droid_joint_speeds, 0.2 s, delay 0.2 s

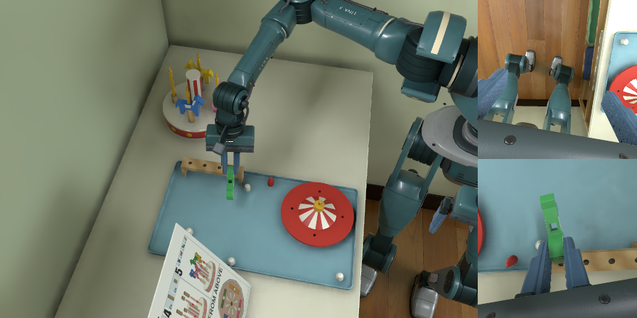R joints 97 111 -111 103 -89 65 -30, 288 -562 901, 21 8 -97, 36 -93 0, 15. L joints 100 8 -86 102 -79 93 -85, 349 -47 1060, 0 0 -100, 0 -100 0, 110. Torso joints 419. Base. Camera 877 -272 1870, -53 -24 -82, -40 91 -1

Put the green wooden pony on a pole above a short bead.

[-0.14, 0.21, 0.42, 0.01, -0.23, 0.23, 1.33, 1.00, 0.00, 0.00, 0.00, -0.01, 0.00, 0.00, 0.00, 0.00, 0.000, 0.000, 0.000, 0.00]
